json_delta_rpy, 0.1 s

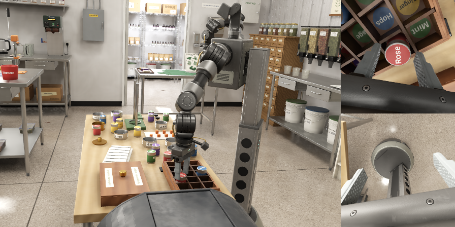R 319 -379 383, 0 0 -100, -48 -88 0, 110. L 21 813 73, 0 0 -100, 15 99 0, 56. Base. Camera -357 1881 625, 37 -89 -26, -92 -40 6

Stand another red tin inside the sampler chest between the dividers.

{"left": {"position": {"x": 7.1, "y": -8.9, "z": 13.4}, "grip": 0.54}}
